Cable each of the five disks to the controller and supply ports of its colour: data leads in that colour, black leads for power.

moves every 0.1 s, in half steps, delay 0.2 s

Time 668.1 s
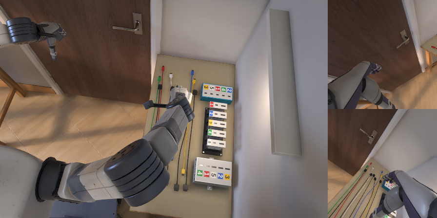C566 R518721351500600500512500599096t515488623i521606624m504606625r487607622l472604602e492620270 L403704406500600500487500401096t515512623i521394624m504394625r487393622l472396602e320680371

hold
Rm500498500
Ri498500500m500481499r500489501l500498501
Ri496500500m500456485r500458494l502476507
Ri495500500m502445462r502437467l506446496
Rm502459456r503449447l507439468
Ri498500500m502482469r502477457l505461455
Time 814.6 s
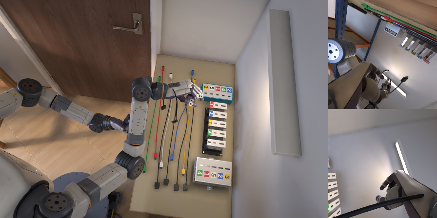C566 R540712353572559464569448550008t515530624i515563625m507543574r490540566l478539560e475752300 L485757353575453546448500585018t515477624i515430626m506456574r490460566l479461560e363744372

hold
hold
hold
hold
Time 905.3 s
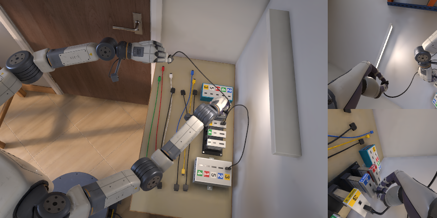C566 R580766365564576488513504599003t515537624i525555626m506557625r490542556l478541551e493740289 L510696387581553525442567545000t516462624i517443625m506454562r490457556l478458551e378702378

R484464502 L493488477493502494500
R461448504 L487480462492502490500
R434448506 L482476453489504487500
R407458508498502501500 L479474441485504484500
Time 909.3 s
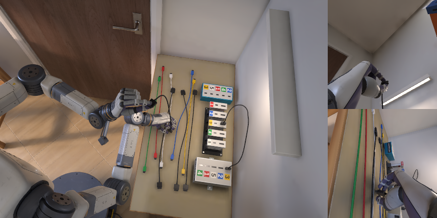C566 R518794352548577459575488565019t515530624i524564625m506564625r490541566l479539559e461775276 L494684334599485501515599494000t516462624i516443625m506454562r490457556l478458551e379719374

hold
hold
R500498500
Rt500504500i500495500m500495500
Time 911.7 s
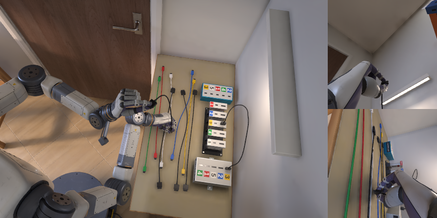C566 R519793352548577459575488565003t515536624i525554625m504554625r490541557l479540552e462774276 L494684334599485501515599494000t516462624i516443625m506454562r490457556l478458551e379719374

Rt502517494i498494497m501493496r500499502l500500502
Rt501503499i499502500m501502499r500499507l500499504
Rt500497500i500506500m501507500r500499505l501498507
Rt500496500i500506500m501506500r500500503l500499505
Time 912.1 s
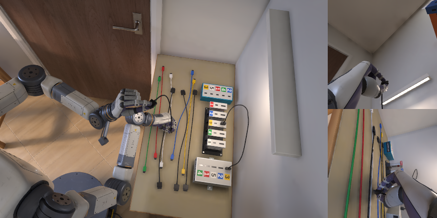C566 R519793352548577459575488565005t515536624i524556625m505556625r490541559l478541554e462774276 L494684334599485501515599494000t516462624i516443625m506454562r490457556l478458551e379719374

Rt500496500i499505500m501505500r500500502l500499504
Rt500498500i499502500m501502500r500500502
Rm501500500r500500502
Ri500499500m500499500r500500502
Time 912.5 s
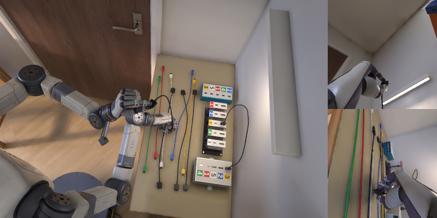C566 R519793352548577459575488565015t515532624i523562625m506562625r490540564l478539559e462774276 L494684334599485501515599494000t516462624i516443625m506454562r490457556l478458551e379719374

R500496500r500500502
R499494498
hold
Rt500504500i500495500m500496500
hold
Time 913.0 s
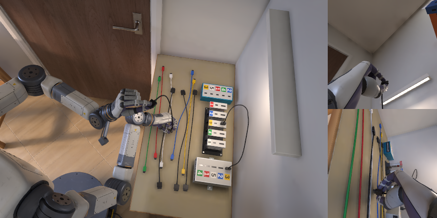C566 R519793351548577459575488565014t515532624i523561625m506561625r490540566l478539560e462774276 L494684334599485501515599494000t516462624i516443625m506454562r490457556l478458551e379719374

Rt500504500i500495500m500495500
Rt500504500i500494500m500495500
Rt500499500i500499500m499500500
Rt501509497i499495498m500496498r500500499l501500499
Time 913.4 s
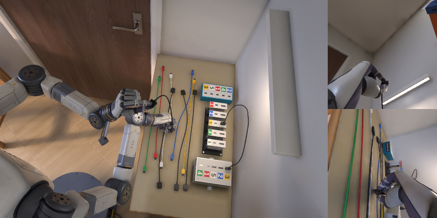C566 R519793351548577459575488565007t515535624i524556626m506557625r490540566l478539560e462774276 L494684334599485501515599494000t516462624i516443625m506454562r490457556l478458551e379719374

Rt502520493i498491496m499492496r500500497l501500497
Rt503528488i497486494m499487494
R500494500r500500497l501500497 L501498502501500502500
R501476502r500500497l501501497 L500496506502500506500
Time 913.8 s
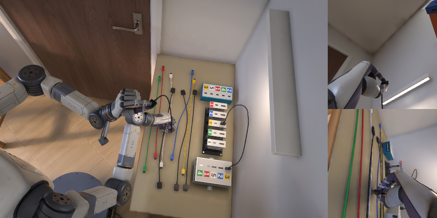C566 R519793351548577459575488565003t515537624i524555626m506556625r490540564l479539558e462774276 L494684334599485501515599494000t516462624i516443625m506454562r490457556l478458551e379719374

R505450502499500503500 L502490510506500510500
R510426505494498507500r500500497l500500498 L501488514513500516500
R519408505486496514500l500500498 L504486522517498521500
R530400510477494524500r500501497l500500498 L506486532519498527500e472438528
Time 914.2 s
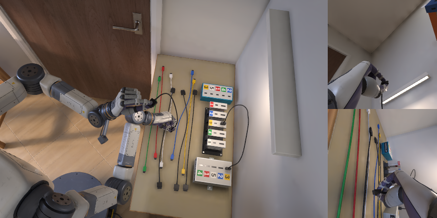C566 R519786352547578458575489566001t514539623i524555626m505555625r490540561l479540555e464772278 L494683335599490500510599497000t516462624i516443625m506454562r490457556l478458551e377716376

R543396516469490531500 L509488539520498529500e472430526
R553406520464486535500 L511492545522498530500
R561418524464480535500r499501498l500501499 L514498548522496530500
R569426529472472528500 L517500554522496530500i502511496
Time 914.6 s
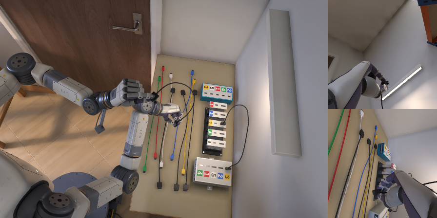C566 R526766353537577448571514569001t514539623i524555626m505555625r490541558l479540552e474758293 L496681342600508502492599510000t516462624i516443625m506454562r490457556l478458551e372703381

R571436533486462514500 L517502556522496528500i501510496e482434505
R565456530507454497500 L518506562521496526500t501489497i501512496e488446502
R556480528524450484500r500502499l500501499 L517510560520496524500t501487496i502513495e489458500
R551494525534452476500 L519514561520496524500t501491497i502509497e501476497
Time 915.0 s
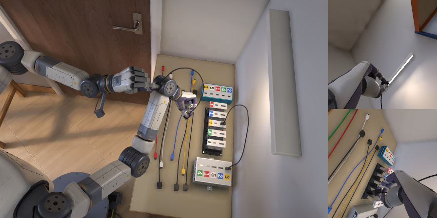C566 R539752359537574443551535578001t514539623i524555626m505555625r490542556l478541552e482743301 L499683353596526507473593525000t516462624i516443625m506454562r490457556l478458551e368691383

R554508522535456474500 L521518565520496524500e505490496
R572512519536458475500 L522518569519496522500e511508496
R591520512531464479500 L522522567519496521500
R610526500522476485500 L524524566518496519500t501490497i501510496
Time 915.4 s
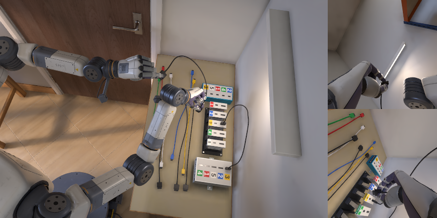C566 R551751365561575474526511596001t514539623i524555626m505555625r490543556l478542551e486750289 L503686366590540514457583537000t515462624i517443625m506454562r490457556l478458551e369689382

R611534493512490491500 L522524562515496518500
R593540492 L517522556514496514500t501489497i501511496
R565544492 L513516544511496511500
R535542495 L507512529507498508500t501491497i501509497
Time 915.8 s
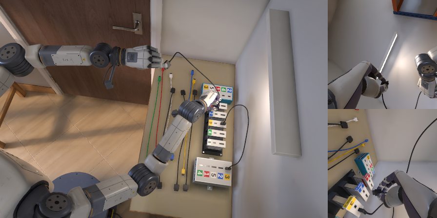C566 R573756366570571493513498599001t514539623i524555626m505555625r490543556l478542551e491746285 L507691379584550522446571545000t515463624i516443625m506454562r490457556l478458551e374698380

R516534496 L505508518
R504518499 L503504507503498501500
R500508500502498499500 L501500504
hold
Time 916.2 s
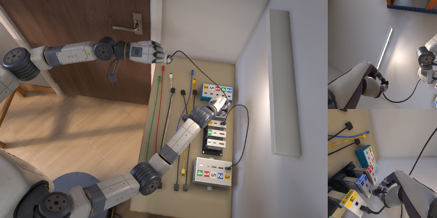C566 R580764365570571493513497599001t514539623i524555626m505555625r490543556l478542551e491746285 L509693385581552525443567548000t515462624i516443625m506454562r490457556l478458551e377699379

hold
hold
hold
hold
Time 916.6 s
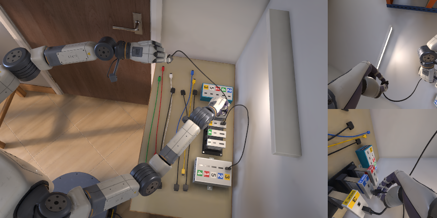C566 R580764365571571494512496599001t514539623i524555626m505555625r490543556l478542551e491746285 L509693385581552526442566547000t515462624i516443625m506454562r490457556l478458551e377699379

hold
hold
hold
hold
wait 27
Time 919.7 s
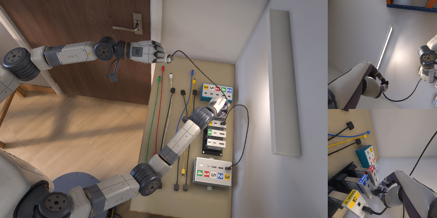C566 R580764365571571494512496599001t514539623i524555626m505555625r490543556l478542551e491746284 L509693385581552526442566547000t515462624i516443625m506454562r490457556l478458551e377699379

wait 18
Re490504513
Re479510523
Re475512529
R500500500e480508525
L500500500
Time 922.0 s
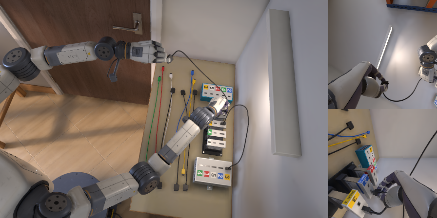C566 R580764365570571494512496599001t514539623i524555626m505555625r490543556l478542551e488747288 L509693385581552526442566547000t515462624i516443625m506454562r490457556l478458551e377699379

hold
hold
hold
hold
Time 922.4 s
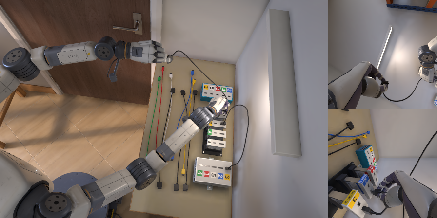C566 R580764365570571494512496599001t514539623i524555626m505555625r490543556l478542551e487748290 L509693385581552526442566547000t515462624i516443625m506454562r490457556l478458551e377699379

R499500498505500496500
R499500496510498494500
R498502494516498492500
R498500494520496490500
R496502495521496488500
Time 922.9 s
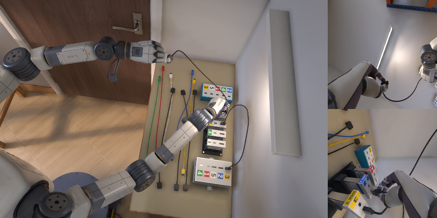C566 R580764365573568499511490599001t514539623i524555626m505555625r490543556l478542551e486751287 L509693385581552526442567547000t515462624i516443625m506454562r490457556l478458551e377699379

R498500494521496488500
R499502496519496488500
R499502496520496490500
R499504496516496492500
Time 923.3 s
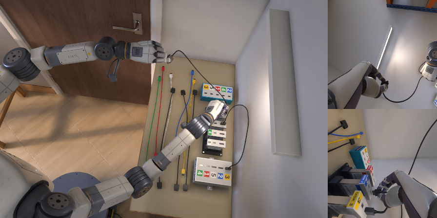C566 R579764364578561510507475597001t514539623i524555626m505555625r490543556l478542551e483757282 L509693385581552526442567547000t515462624i516443625m506454562r490457556l478458551e377699379

R499504496510498494500
hold
R500502500502500499500
hold
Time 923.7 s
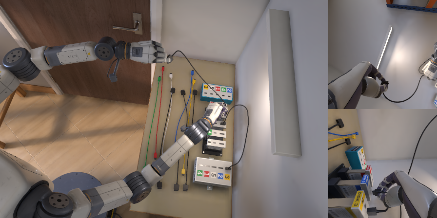C566 R579764364581557516504468595001t514539623i524555626m505555625r490543556l478542551e482760278 L509693385581552526442566547000t515462624i516443625m506454562r490457556l478458551e377699379

R500500500
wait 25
Lt500491497
hold
hold
hold
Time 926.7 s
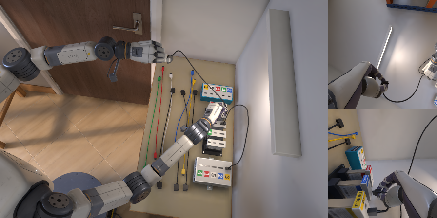C566 R579764364581557517504467594001t514539623i524555626m505555625r490543556l478542551e482760278 L509693385581552526442566547000t515462624i516443625m506454562r490457556l478458551e377699379

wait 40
Lt502490497
hold
hold
hold
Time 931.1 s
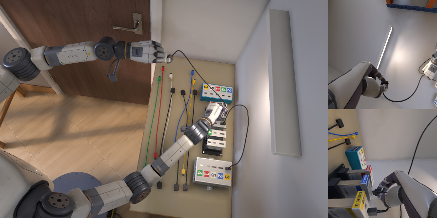C566 R579764364581557517504467594001t514539623i524555626m505555625r490543556l478542551e482760278 L509693385581552526442566547000t515462624i516443625m506454562r490457556l478458551e377699379

R500502500502498499500
R500504500504496499500
hold
R500504500
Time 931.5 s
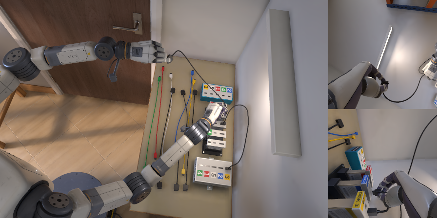C566 R579765364581556518502466594001t514539623i524555626m505555625r490543556l478542551e483760277 L509693385581552526442567547000t515462624i516443625m506454562r490457556l478458551e377699379

R500504500
R500506500
R500506500
R502510499
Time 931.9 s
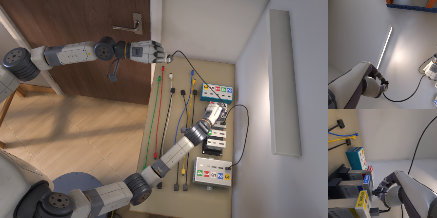C566 R579766364581556519502466594001t514539623i524555626m505555625r490543556l478542551e483760277 L509693385581552526442567547000t515462624i516443625m506454562r490457556l478458551e377699379

R502512499
R502514499
hold
R502514499
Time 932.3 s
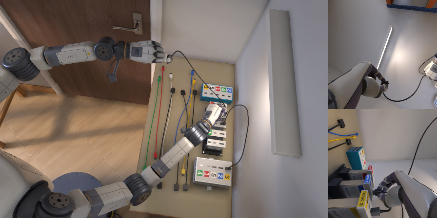C566 R579766364581555519502465594001t514539623i524555626m504555625r490543556l478542551e483760276 L509693385581552526442567547000t515462624i516443625m506454562r490457556l478458551e377699379

hold
hold
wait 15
Rt505529486i496482492m501484491
R501514497t506530485i496481492
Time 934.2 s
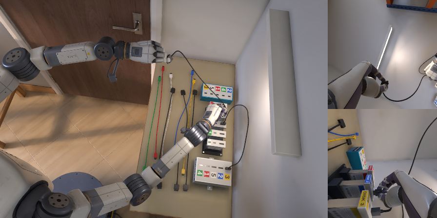C566 R579766364581555519502465594001t513540623i524556626m504556625r490543556l478542551e483760276 L509693385581552526442567547000t515462624i516443625m506454562r490457556l478458551e377699379

R501514497
R501516497
R500526496t505527486i490482492
R502538493
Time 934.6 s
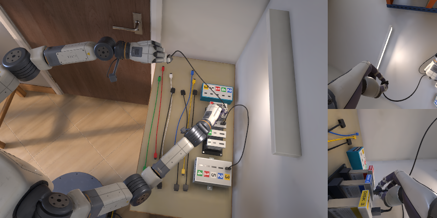C566 R579766364581555519502465594000t514544622i530556626m501551623r490543556l478542551e483760276 L509693385581552526442567547000t515462624i516443625m506454562r490457556l478458551e377699379

R503550492
R502560495t506524487i497475489
R501572497
R502576499 Lt500491497
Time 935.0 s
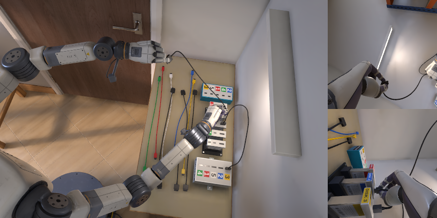C566 R580767362582553520501464593000t514547621i520563628m501552623r490543556l478542551e483760275 L508692384582552526443567548000t515462624i516443625m506454562r490457556l478458551e377699379

R500570500
hold
hold
R499566503
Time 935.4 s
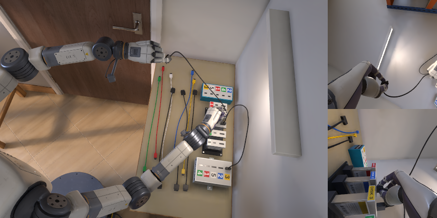C566 R580769362583551520501461592000t514549620i527562628m502552622r490543556l478542551e483761274 L507692384582552526443567548000t515462624i516443625m506454562r490457556l478458551e377699379

R498552505
R497536508
R497522510e494502513
R496510512
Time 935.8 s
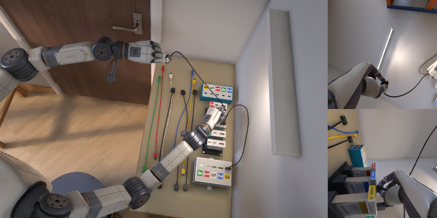C566 R580769362583552520502462592000t514549620i527562628m502551622r490543556l478542551e483761274 L508692384582552526443567548000t515462624i516443625m506454562r490457556l478458551e377699379

R495506510
R495504510
R495504508
hold
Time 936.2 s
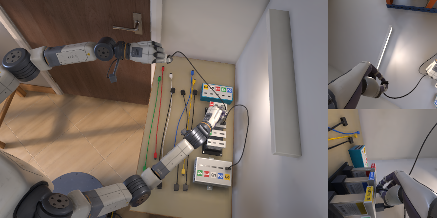C566 R580768362581555519502465594000t515547621i528560627m502549622r490543555l478542551e482761276 L509693385581552526442566548000t515462624i516443625m506454562r490457556l478458551e377699379

hold
hold
hold
R498500505498500501500t504522489i492477491m503492496
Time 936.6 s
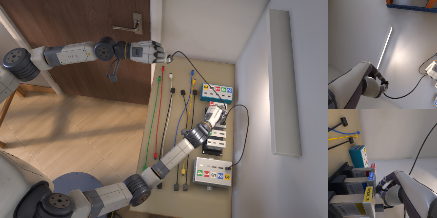C566 R580768362581555518502465594000t515547621i528560627m502549622r490543556l478542551e482761276 L509693385581552526442566548000t515462624i516443625m506454562r490457556l478458551e377699379

R499496503t503520489i492478491
R499498503500500500500t503519490m502492496
R499504503t501519490i494478491
Rt500512494i498484494m500499499r500499502l500499501
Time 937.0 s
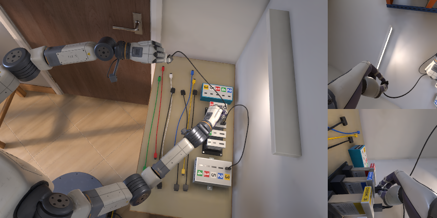C566 R580767362582555517503466594000t518545622i524561627m505548621r490543556l478542551e482761276 L509693385581552526442566547000t515462624i516443625m506454562r490457556l478458551e377699379

Rt499496500i500495497m500509502r500498506l501498505
Rt498485503i499504498m501516504r500499506l501498508
Rt497483503i499504498m501517504r500498508
Rt498486502i499504498m501518505r500499506
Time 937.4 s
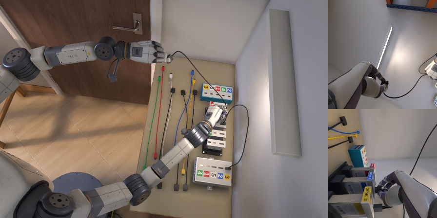C566 R580768362582555518503466594001t517541622i525563626m505551621r490542560l479540555e482761276 L509693385581552526442566547000t515462624i516443625m506454562r490457556l478458551e377699379

Rt499490501m502515503r500499505l500500502
Rt499493501i500501500m501503501r500500502
Rt500494501i500499501m501497500
R503498497i500499501m500495499
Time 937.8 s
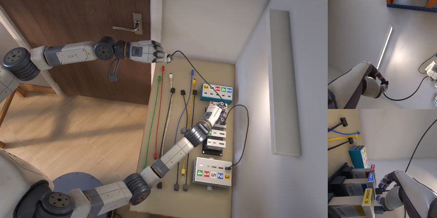C566 R580768363581555518503466594023t515530624i524566624m507570626r490540567l478539559e482761277 L509693386581552526442567547000t515462624i516443625m506454562r490457556l478458551e376699379

R504498499t499494501r500500499
R504498500
R505498502t498494501
R505496502t498495500
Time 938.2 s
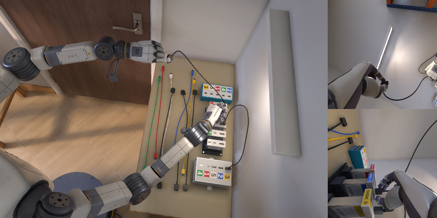C566 R580768363581555518503466594023t516528625i524565625m507566625r490540566l478539560e482760277 L509693385581552526442567547000t515462624i516443625m506454562r490457556l478458551e377699379

R505496502 Lt502490497i502508497
Rt498498500
hold
R504498499t498500500
